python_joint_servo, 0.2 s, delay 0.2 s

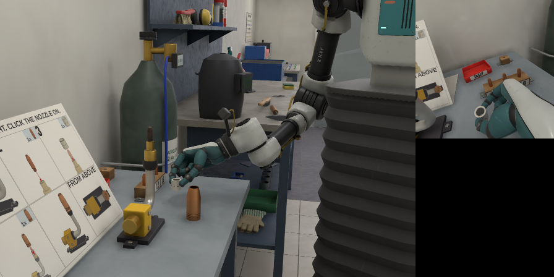R joints -25 18 100 -46 -45 146, 363 -410 884, 77 1 -63, 0 -100 -1, 10, tips 15 29 124, 15 63 125, 7 45 63, -10 43 56, -22 42 51. Torso joints 462. Base. Camera 1182 364 1256, -75 -62 -23, -64 77 2
arm.servo_j([-0.437, 0.310, 1.737, -0.797, -0.792, 2.554])
arm.gripper.move(0.010)
arm.move_thumb(0.015, 0.029, 0.124)
arm.move_index(0.015, 0.063, 0.125)
arm.move_middle(0.007, 0.045, 0.063)
arm.move_ring(-0.010, 0.043, 0.056)
arm.move_little(-0.022, 0.042, 0.051)
torso.move(0.462)
base.move(0.000, 0.000, 0.000)

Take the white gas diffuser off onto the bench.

arm.servo_j([-0.406, 0.275, 1.588, -0.920, -0.719, 2.685])
arm.gripper.move(0.000)
arm.move_thumb(0.016, 0.040, 0.121)
arm.move_index(0.017, 0.052, 0.122)
arm.move_ring(-0.011, 0.043, 0.056)
arm.move_little(-0.021, 0.042, 0.051)
